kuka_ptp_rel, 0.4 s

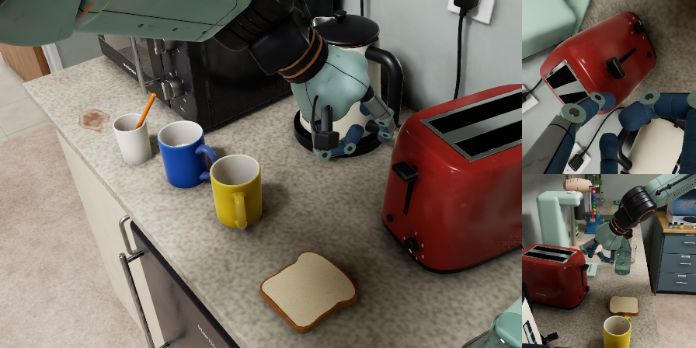R joints -63 20 93 -53 43 -52, 381 497 221, 61 21 -76, -70 59 -40, 10, tips 0 0 147, 17 10 108, -17 10 109. Torso joints 264. Camera 318 -58 615, -13 76 -64, 99 13 -5

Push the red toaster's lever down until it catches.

PTP_REL {A1 0.89, A2 0.01, A3 1.07, A4 -2.03, A5 -2.19, A6 -0.54}
GRIP(10.0)
